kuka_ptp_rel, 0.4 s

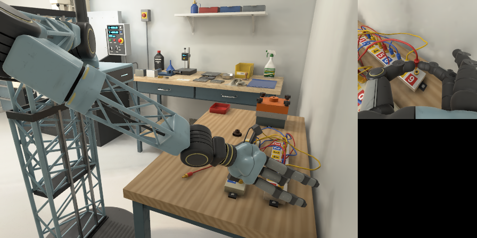R joints 67 84 56 106 120 13 -121, 832 -110 971, 79 47 -39, 51 -86 1, 5, tips 0 -17 157, 30 94 176, 0 11 162, -30 94 176. Torso joints 671. Base. Camera 752 -766 1350, -31 88 -35, 94 33 0

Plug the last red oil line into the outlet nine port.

PTP_REL {A1 -0.07, A2 -0.28, A3 -0.67, A4 -0.20, A5 -1.93, A6 0.95, A7 1.37}
GRIP(0.0)
SET_torso({t1 -7.3})
